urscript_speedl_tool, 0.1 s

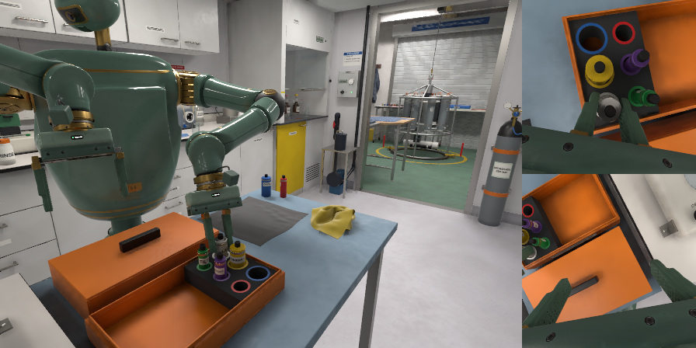R -315 193 494, 20 94 -27, -80 -1 -60, 110. L -86 325 550, 18 91 -37, -89 0 -45, 27. Base. Camera 391, 0 29 96, 100 0 0

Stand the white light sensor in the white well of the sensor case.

speedl(in_tool([0.000, 0.000, 0.000, 0.00, 0.00, 0.00]), a=5) # right
rq_move(0) # right
speedl(in_tool([0.004, 0.000, 0.001, 0.00, 0.00, 0.00]), a=5) # left
rq_move(168) # left
set_base([0.000, 0.000, 0.00])
